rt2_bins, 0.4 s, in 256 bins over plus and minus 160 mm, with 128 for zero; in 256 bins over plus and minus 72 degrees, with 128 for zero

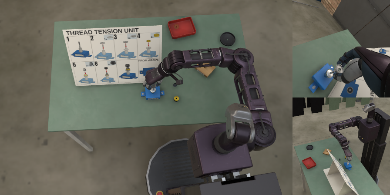R 388 172 110, 0 -1 -100, -12 99 -1, 22, tips 13 21 104, 20 55 106, 5 56 105, -8 35 50, -18 34 46. Base. Camera -66 281 1278, 33 -6 -94, -15 -99 0

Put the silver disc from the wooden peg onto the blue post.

0 128 129 125 129 127 128 232 128 128 128 128 128 128 128 128 128 128 128 128 129 128 127 128 128 128
